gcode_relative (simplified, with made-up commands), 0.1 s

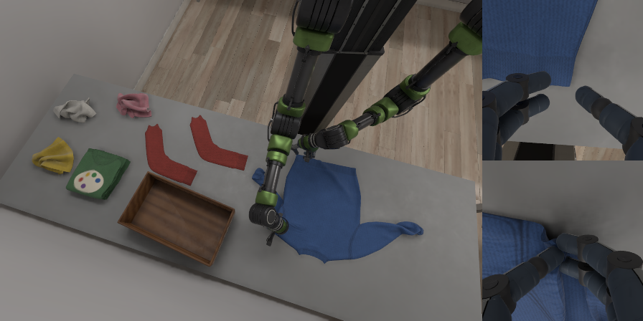R 586 -267 811, 0 0 -100, -33 -95 0, 0, tips 0 -8 144, 12 3 147, -12 3 145. L 250 -135 848, 0 0 -100, -24 -97 0, 22, tips 0 20 145, 12 -19 147, -12 -19 146. Base. Camera 653 -410 1835, -34 -1 -94, -4 100 1

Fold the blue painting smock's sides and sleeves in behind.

T1 G91 G1 X0.0 Y0.0 Z0.0 A0.0 B0.0 C0.0 S0.2
T2 G91 G1 X-1.2 Y0.8 Z-3.9 A0.0 B0.0 C-4.0 S21.7
